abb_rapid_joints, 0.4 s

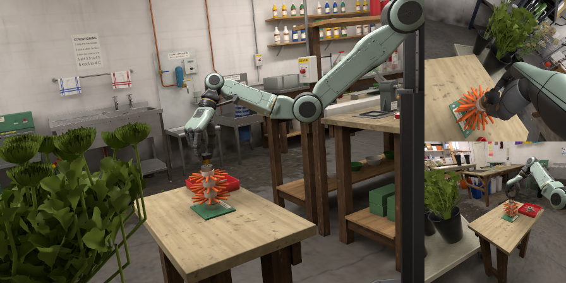R joints 42 44 72 34 -97 -55, 661 -353 210, 1 0 -100, 92 40 1, 24, tips 19 26 149, 20 85 150, 8 53 76, -14 51 67. Torso joints 674. Camera 1179 721 508, -45 -87 -21, -87 48 -12
MoveAbsJ [41.5,44.2,71.8,33.6,-96.8,-55.3], vmax, fine, tool0;
g_MoveTo 24.5;
Set_thumb [19.3,25.7,148.7];
Set_index [19.6,85.0,149.9];
Set_middle [8.4,53.5,76.0];
Set_ring [-13.5,51.3,66.9];
Set_torso [674.0];

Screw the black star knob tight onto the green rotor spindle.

MoveAbsJ [41.5,44.0,71.3,33.6,-96.3,-55.7], vmax, fine, tool0;
g_MoveTo 9.0;
Set_thumb [20.4,41.9,145.7];
Set_index [21.6,69.9,146.8];
Set_middle [8.4,53.5,75.9];
Set_ring [-13.5,50.5,67.5];
